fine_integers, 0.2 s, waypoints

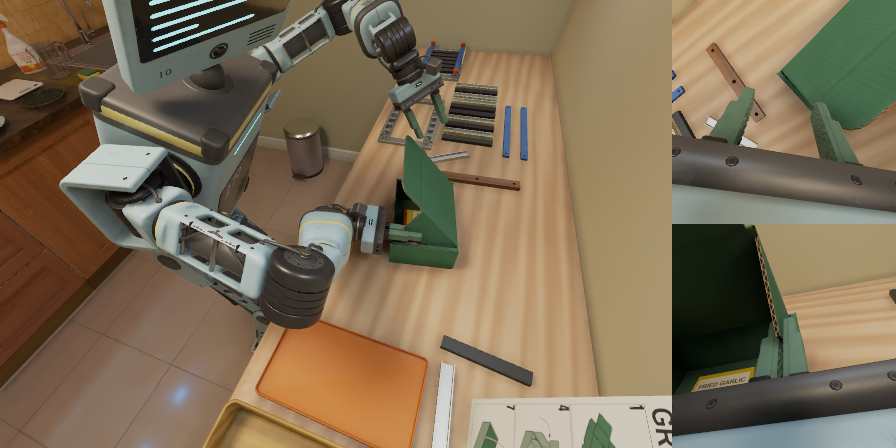R 564 -106 105, 100 -2 -4, -2 -100 -1, 2. L 578 128 243, 49 -20 -85, -78 -54 -32, 58. Base. Camera 503 -587 677, -17 64 -75, 98 18 -7
56381,-10578,10451,22605,-306,21756,201,57817,12848,24255,-25633,14675,-8382,5809,0,0,0

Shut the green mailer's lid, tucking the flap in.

56450,-10708,10265,22683,-378,21610,32,58032,8597,24313,-24858,16440,-6812,5809,8,8,1
